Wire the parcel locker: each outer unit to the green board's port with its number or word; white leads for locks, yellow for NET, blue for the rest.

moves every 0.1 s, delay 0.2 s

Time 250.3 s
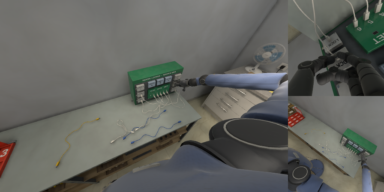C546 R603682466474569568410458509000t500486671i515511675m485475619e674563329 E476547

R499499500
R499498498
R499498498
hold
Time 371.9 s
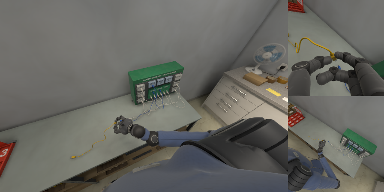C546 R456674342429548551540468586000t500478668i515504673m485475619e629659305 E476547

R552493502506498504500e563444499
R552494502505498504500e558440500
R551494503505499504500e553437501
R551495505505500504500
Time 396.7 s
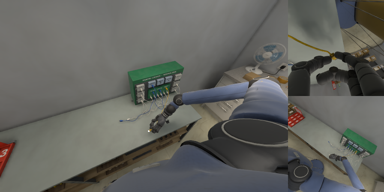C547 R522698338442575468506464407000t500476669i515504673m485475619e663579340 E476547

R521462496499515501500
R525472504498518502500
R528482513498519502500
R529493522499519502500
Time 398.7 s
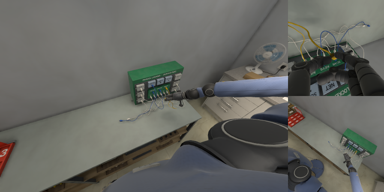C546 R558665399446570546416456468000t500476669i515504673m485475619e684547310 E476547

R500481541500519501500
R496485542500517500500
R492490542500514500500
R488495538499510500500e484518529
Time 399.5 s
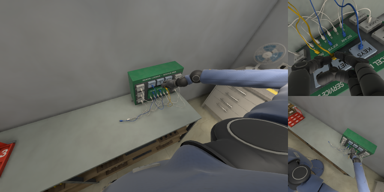C547 R555657433466570563411454504000t500476669i515504673m485475619e676558326 E476547

hold
R499498498
hold
hold
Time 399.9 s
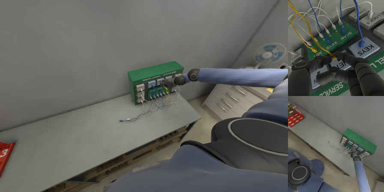C547 R554657436467570563411454504000t500476669i515504673m485475619e674560330 E476547

R497498502
R495498505500500501500
R493498507500500502500
R493498508500500502500
R494498507
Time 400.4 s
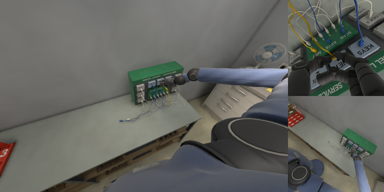C547 R553657438466570563412453505000t500476669i515504673m485475619e673561331 E476547

R496498506
R497498503
R498498501
R498499501500500500500
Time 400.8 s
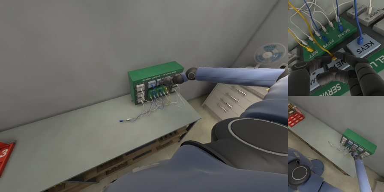C547 R551657441465570563412452505000t500476669i515504673m485475619e671562333 E476547

hold
R499499500
hold
hold
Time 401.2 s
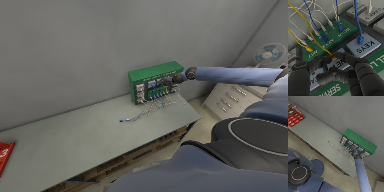C547 R550657442465570562412452505000t500476669i515504673m485475619e671562334 E476547

Rt500520498
hold
hold
Rt500516495i500478488
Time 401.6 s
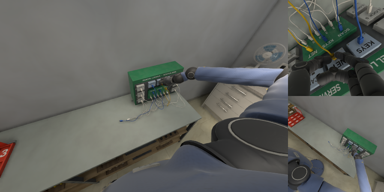C547 R551657442465570562412452505000t500479671i515506674m485475619e671562333 E476547

R497498500i500477487
hold
hold
hold
hold
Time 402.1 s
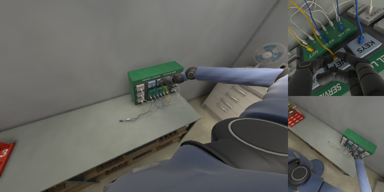C547 R551657442465570562412452505000t500481672i515508675m485475619e671562334 E476547

R498499501500498501500
R499499502499497501500
R499499503499497501500
R498499503
R497499503500499501500
hold
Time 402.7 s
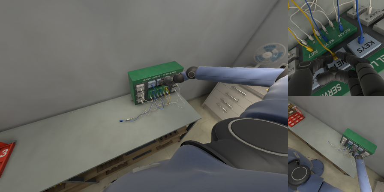C546 R551657442463571560413452503000t500481672i515508675m485475619e671562333 E476547

hold
hold
R498499501t500523493
Rt500524492
hold
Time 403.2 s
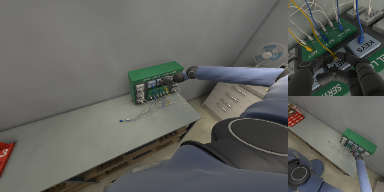C546 R551657443462571560413451503000t500481672i515508675m485475619e671562334 E476547

R496499501i500474486
Ri500473485
hold
hold
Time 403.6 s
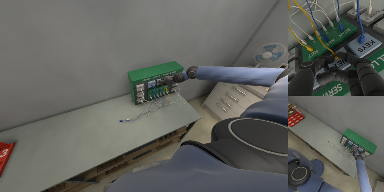C546 R551657443462571560413451503000t500484673i515511676m485475619e671562333 E476547

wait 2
R497499502500499500500
R498499503500498500500
R497499504
R496500505
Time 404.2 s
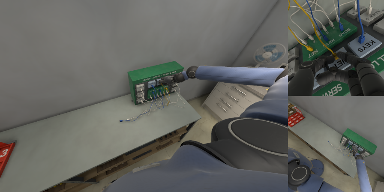C546 R552657443462571559412452502000t500485673i515511676m485475619e671562334 E476547

R496500505
R495500505
hold
R496500505501500500500
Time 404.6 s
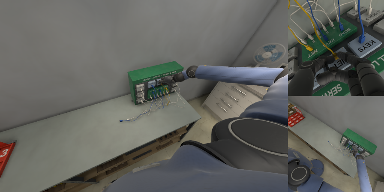C546 R551657444462571559412452501000t500485673i515511676m485475619e670562335 E476547

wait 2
R497499503
R498499501
R499499500
R500498498
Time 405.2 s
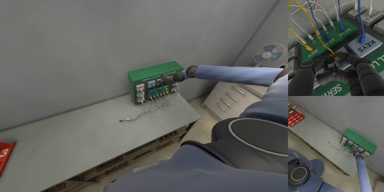C546 R551657444462571559412452501000t500485673i515511676m485475619e670562335 E476547

hold
R499498498500500500500
hold
hold
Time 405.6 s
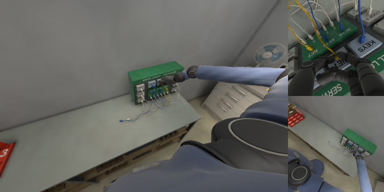C547 R552657443462571559412452501000t500485673i515512676m485475619e671562333 E476547

Rt500500498i500498498
Rt500486499i500508501
Ri500510502
Rt500487499i500510503
Rt500490498i500501502
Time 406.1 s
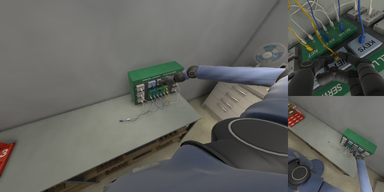C547 R552657443462571559412452501000t500479672i515516676m485475619e671562333 E476547

Rt500497498i500495500
Rt500501498i500493499
Rt500504499
hold
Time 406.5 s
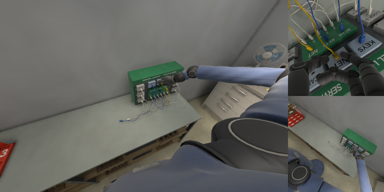C547 R552657443462571559412452501007t500468671i515520679m485475619e672562333 E476547

hold
R501494495i500499500
R504488490
R508480483500499500500
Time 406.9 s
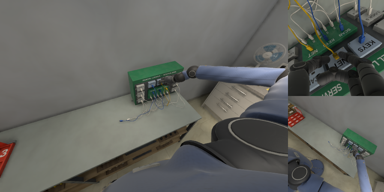C547 R552657443462571559412452501001t500472670i515516678m485475619e672562333 E476547

R511474476500498500500
R508471468501495500500
R502472463501492499500
R490479460501489499500
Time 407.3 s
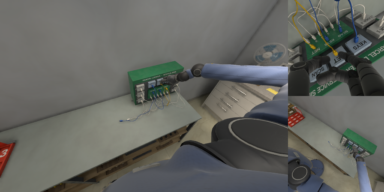C547 R556647433460571558412452498001t500472670i515515678m485475619e678555323 E476547

R479486460501487499500
R468494462501485499500
R461499464501484498500
R457502464501483499500
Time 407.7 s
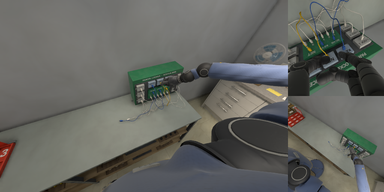C546 R548641417451570552413454482000t500472670i515515678m485475619e680551319 E476547

R456502465501483499500
R456502465501484499500
R456503466501484499500
R456504466501483499500
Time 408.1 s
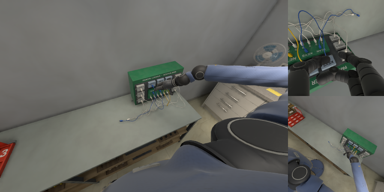C547 R532642404443571542418456463000t500472670i515515678m485475619e678554323 E476547

R455504466501483499500e483514524
R455504467501484498500e482513527
R455503468501484498500
R455505467501484499500
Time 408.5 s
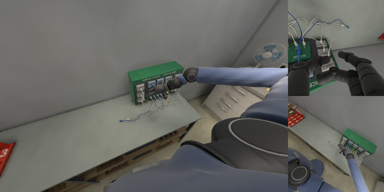C547 R514644390436571529429458444000t500472670i515515678m485475619e672561333 E476547

R455506467501484499500
R455508468501484498500
R455510470501484498500e465519533
R455515472501484499500e464520531
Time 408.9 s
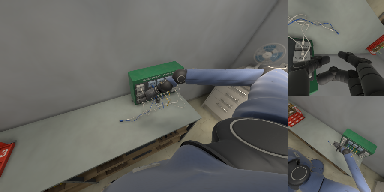C547 R495647376432572515443461428000t500472670i515515678m485475619e661569346 E476547

R455519475501484499500e461522530
R457525478501485499500
R459529483502487499500
R463535487501490499500
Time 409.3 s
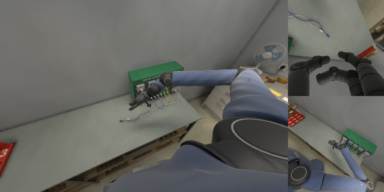C547 R474656364432574498462463415000t500472670i515515678m485475619e640581363 E476547

R466539492501493499500
R471544498e471527509
R475546502501499500500
R480548507
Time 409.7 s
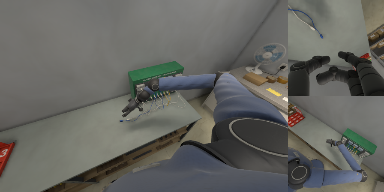C547 R460673361434575491472465411000t500472670i515515678m485475619e624593370 E476547

R483549511
R487550514500501500500
R490549516e485521497
R492544515e487517498
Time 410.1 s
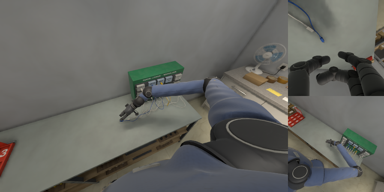C547 R452694365434574490473464411000t500472670i515515678m485475619e615605370 E476547

R494537514
R497527510
R497516506
R499507502
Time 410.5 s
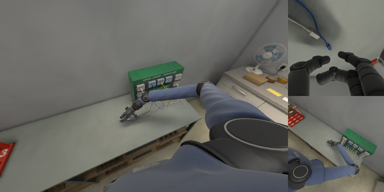C547 R450711371434574491472464411000t500472670i515515678m485475619e610612369 E476547

hold
hold
hold
R497502499
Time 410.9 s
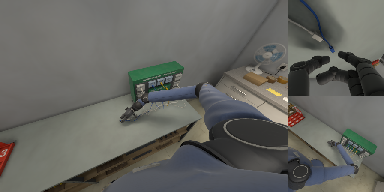C547 R450713372434574491472465411000t500472670i515515678m485475619e609613369 E476547

R495507498500501500500
R494512498499501500500
R495514498499501500500
R496513499
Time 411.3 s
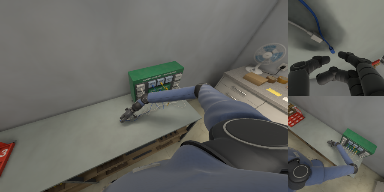C547 R448716372434574491471464411000t500472670i515515678m485475619e607615368 E476547

R498511498
R500508498
R501505499
hold
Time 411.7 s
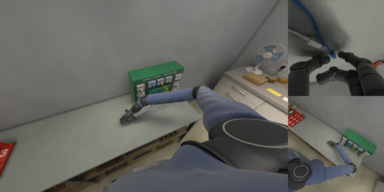C547 R447721371434574491471463412000t500472670i515515678m485475619e605618368 E476547

hold
hold
Rt500508499i500482491
Ri500481491
Ri500484491
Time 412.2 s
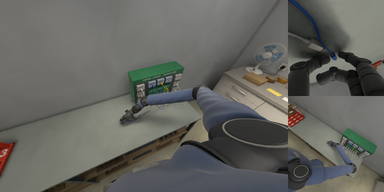C547 R447722372434574491471464412000t500472670i515514678m485475619e605618367 E476547

Rt500506498i500486491
Rt500509495i500482488
hold
Rt500510495
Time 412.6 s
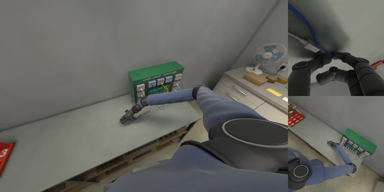C547 R447722372434574491471464412000t500476670i515502672m485475619e605618367 E476547

Rt500512494
Rt500514494
hold
hold
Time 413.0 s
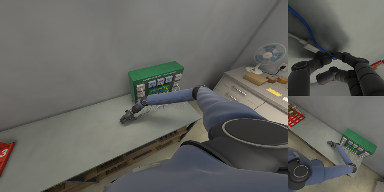C547 R447722372434574491471464412000t500477668i515502671m485475619e605618367 E476547

R500494496
R501487494
R503476491e509488503
R504466488e512484504
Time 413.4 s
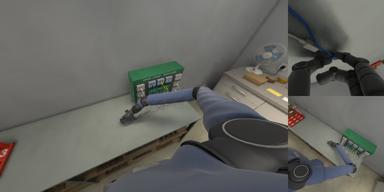C547 R448720371434574491471464412000t500478668i515503671m485475619e606618367 E476547

R505457486e514481504
R505452485e515479504
R505449485e514477505
R504448486e513477505
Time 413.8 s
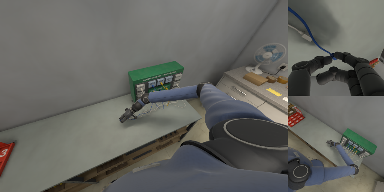C547 R450703366434574492470464412000t500478668i515503671m485475619e612610369 E476547

R505447487e512476505
R506447488499500500500e513475505
R510449490498500501500e516475502
R513450493497501502500e521474499
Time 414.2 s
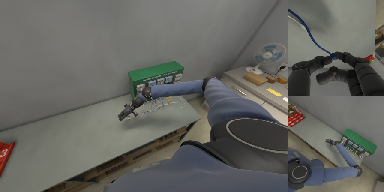C547 R452685361434574492470464412000t500478668i515503671m485475619e616603371 E476547

R520453498494503503500
R526458501492505504500
R534464506489507506500
R539470510487508507500
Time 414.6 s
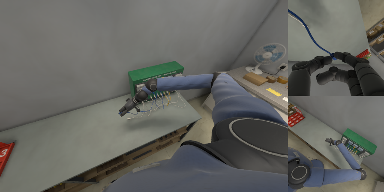C547 R461662360430571490467456416000t500478668i515503671m485475619e629589369 E476547

R543477515486508508500
R545483517485509508500
R547489520485510509500e549476459
R548493521485509509500e544476460
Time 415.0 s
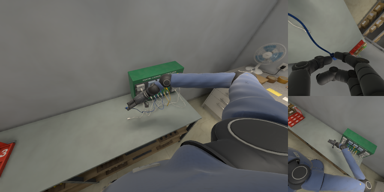C547 R476653365423563487463440429000t500478668i515503671m485475619e644583359 E476547

R548497522486509509500e537478463
R548500522486510508500
R548501523485510508500
R548502522485510509500
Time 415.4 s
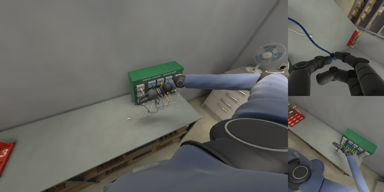C547 R498650375413548487463421451000t500478668i515503671m485475619e666571339 E476547

R547503522486510509500
R547503522486510508500
R547503522486509508500
R547503522486509508500
